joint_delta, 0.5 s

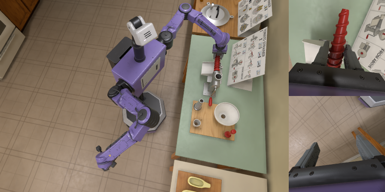R joints 121 0 -73 120 -132 72 50, 247 -568 168, 0 0 -100, 0 100 0, 94. L joints 92 103 87 118 -67 -99 -19, 396 493 174, 16 7 -98, 89 42 17, 39. Torso joints 829. Base. Camera 486 -447 1378, -27 27 -93, 79 61 -5

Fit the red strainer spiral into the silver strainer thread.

L500487501505500498519490 B500500500
